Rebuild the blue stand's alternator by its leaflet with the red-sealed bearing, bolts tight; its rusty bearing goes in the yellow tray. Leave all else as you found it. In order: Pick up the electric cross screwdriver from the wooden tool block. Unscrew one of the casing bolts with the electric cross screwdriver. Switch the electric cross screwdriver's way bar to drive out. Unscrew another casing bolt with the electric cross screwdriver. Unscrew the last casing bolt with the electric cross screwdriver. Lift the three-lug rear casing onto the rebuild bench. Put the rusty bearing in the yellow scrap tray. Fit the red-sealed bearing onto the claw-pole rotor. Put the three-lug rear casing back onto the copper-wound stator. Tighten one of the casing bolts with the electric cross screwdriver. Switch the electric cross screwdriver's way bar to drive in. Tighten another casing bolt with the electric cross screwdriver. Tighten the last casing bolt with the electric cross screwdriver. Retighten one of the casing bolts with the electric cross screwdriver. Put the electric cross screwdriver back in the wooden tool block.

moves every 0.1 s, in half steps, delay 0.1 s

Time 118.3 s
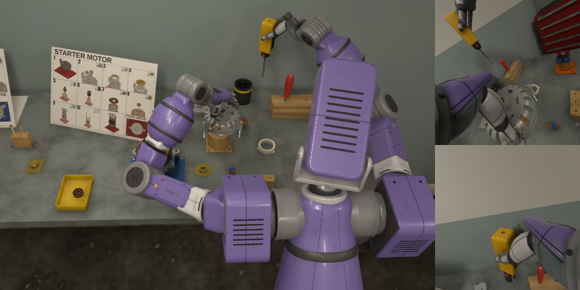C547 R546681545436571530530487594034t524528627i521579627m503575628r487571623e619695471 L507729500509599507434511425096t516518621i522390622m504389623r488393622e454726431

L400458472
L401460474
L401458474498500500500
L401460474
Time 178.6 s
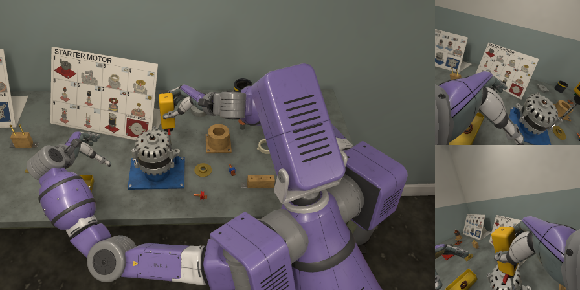C547 R468704478427568494471477593033t528529626i521580627m503575628r488571623e570713490 L418727460563570533547500412096t515513623i521395624m504393625r487393622e443722370

R502474505500486500500e515486506
R507464505501492503500e511484505
R519468512502496501500e518486508
R536478523e536496513
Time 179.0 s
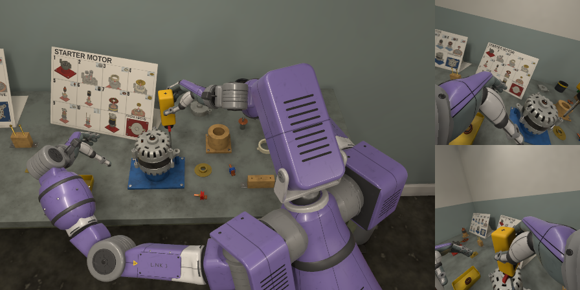C547 R469700479428568488463477590033t528529626i520580627m503575628r487570623e572711491 L418727461563570533547500412096t515513623i521395624m504393625r487393622e443722370

R559488541e559502515
R576494553500502500500e582508516
R586502559500504500500e593512515
R590504561500506500500e598514510
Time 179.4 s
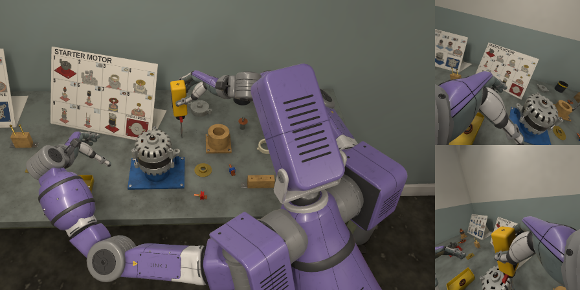C547 R482697488428569488463477590033t528529626i520580627m503575628r487570623e588711494 L418727460563570533547500412096t515513623i521395624m504393625r487393622e443722370

R591506563500506500500e602510503
R590502561500504500500
R591504561500504500500
R591506561500506500500
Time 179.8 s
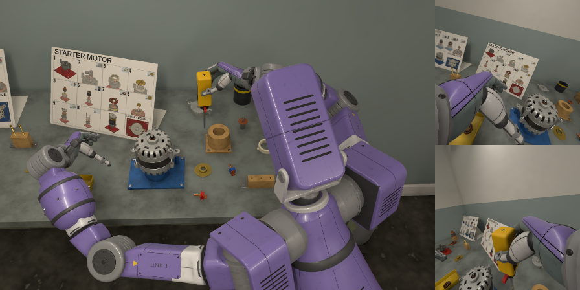C547 R498698499428568491466476591033t528529626i520580627m503575628r487570623e604713495 L418727460563570533547500412096t515513623i521395624m504393625r487393622e443722370

R591504563500506500500
R591504563500506500500
R590504561
R591504561498504499500
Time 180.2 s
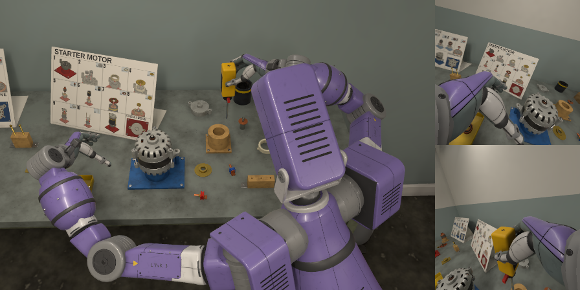C547 R517699512427568494470476592033t528529626i520580627m503575628r487570623e623714490 L418727460563570533547500412096t515513623i521395624m504393625r487393622e443722370

R593502564498506499500e579480461
R593504564501506498500
R591504561501506498500
R591504563500506500500
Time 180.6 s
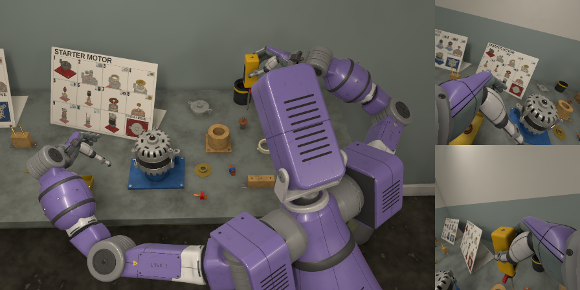C547 R535700525427569496473477593033t528529626i520580627m503575628r487570623e639711482 L418727460563570533547500412096t515513623i521395624m504393625r487393622e443722370

R589504563500506500500
R591504563500506500500
R591504561
R591502561500506500500
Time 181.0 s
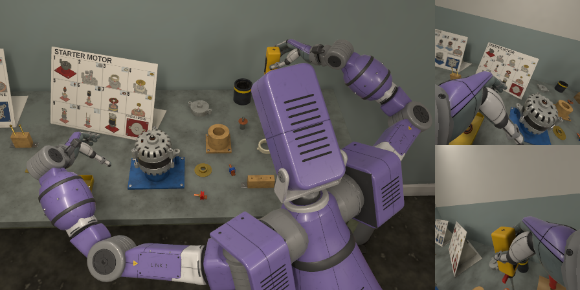C547 R554702538427569498476477594033t528529626i520580627m503575628r487570623e649708475 L418727460563570533547500412096t515513623i521395624m504393625r487393622e443722370

R591504561500506500500
R591504563500506500500
R591504563500506500500
R590504561501506498500
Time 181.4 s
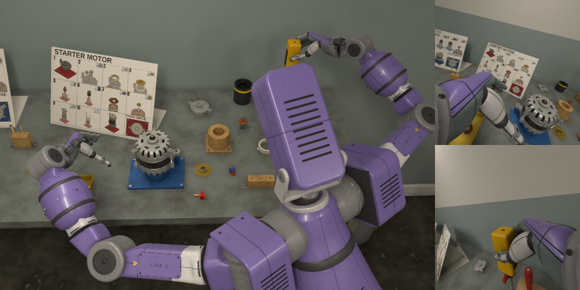C547 R573702551427568501480477595033t528529626i520580627m503575628r487570623e653706471 L418727460563570533547500412096t515513623i521395624m504393625r487393622e443722370

R591506561501506498500
R588508560500506500500
R576520553
R560536542500504500500
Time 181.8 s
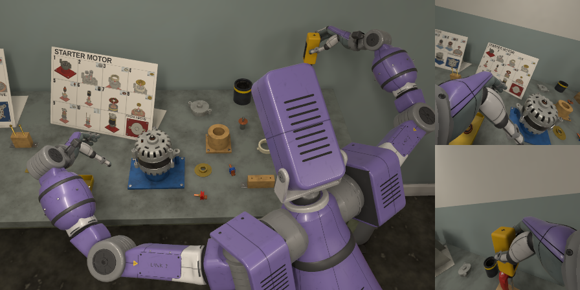C547 R594704565427568504484477596033t528529626i520580627m503575628r487570623e650708474 L418727460563570533547500412096t515513623i521395624m504393625r487393622e443722370

R535560525501506498500
R517576511501506498500
R504560500
R501528498500502500500
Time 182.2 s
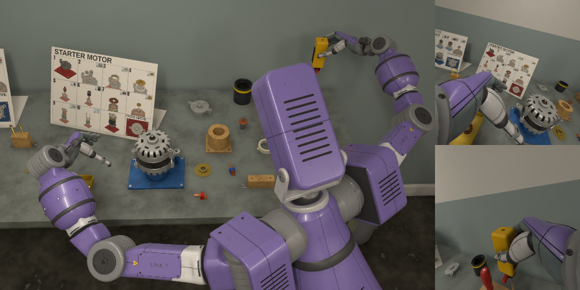C547 R600715570428569506486477596033t528529626i520580627m503575628r487570623e651709473 L418727461563570533547500412096t515513623i521395624m504393625r487393622e443722370

hold
R500500500
hold
hold
hold
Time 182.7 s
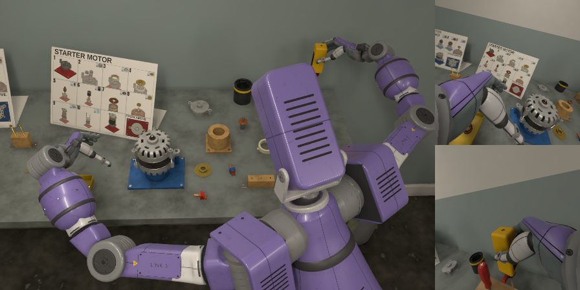C547 R600719570428569507487477596033t528529626i520580627m503575628r487570623e652709472 L418727461563570533547500412096t515513623i521395624m504393625r487393622e443722370

R489512491504500502500
R478526485
R484530487502500501500
R493524495
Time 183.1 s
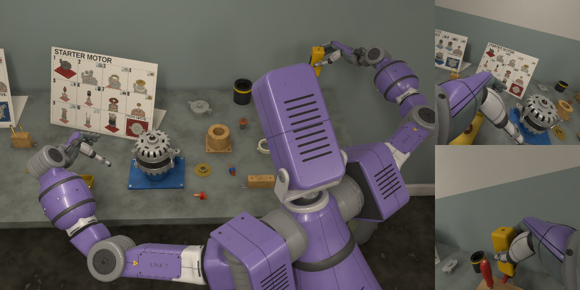C547 R597723568427568508487476596033t528529626i520580627m503575628r487570623e654708470 L418727460563570533547500412096t515513623i521395624m504393625r487393622e443722370

R500520500
R500518500
R503516499
R501514498
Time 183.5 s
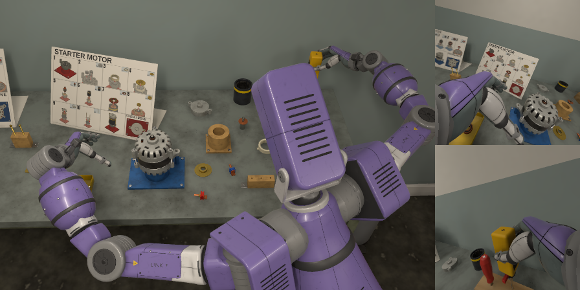C547 R597727568427568508487475596033t528529626i520580627m503575628r487570623e654707469 L418727461563570533547500412096t515513623i521395624m504393625r487393622e443722370

hold
R500502500
hold
hold
R500512500
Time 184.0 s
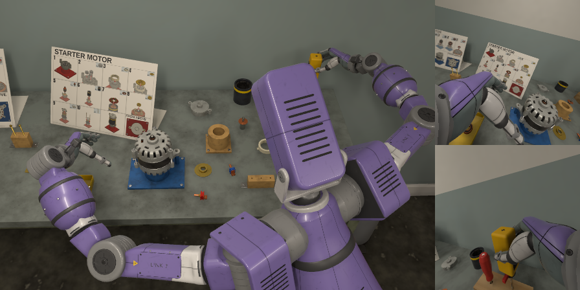C547 R597729568427568508487475596033t528529626i520580627m503575628r487570623e655707469 L418727461563570533547500412096t515513623i521395624m504393625r487393622e443722370

R500528500
R500540500
R503540499
R501538498
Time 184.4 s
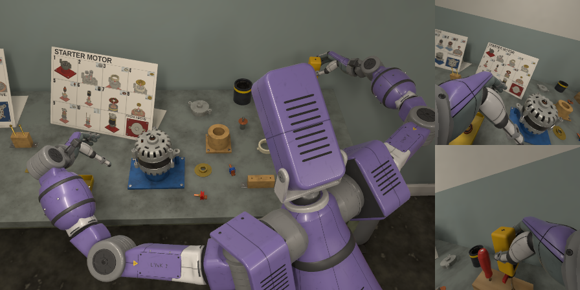C547 R597734568427568508487475596033t528529626i520580627m503575628r487570623e654708469 L418727461563570533547500412096t515513623i521395624m504393625r487393622e443722370

R500534500
R500528500
R500520500
R501510498
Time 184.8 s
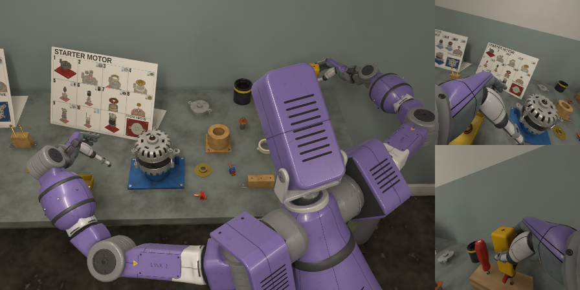C547 R597742568427568508487475596033t528529626i520580627m503575628r487570623e654710470 L418727461563570533547500412096t515513623i521395624m504393625r487393622e443722370

hold
hold
R500498500
Rt492517495i500507500m500507500r500508500
Rt488477498i500516499m500517500r500518501
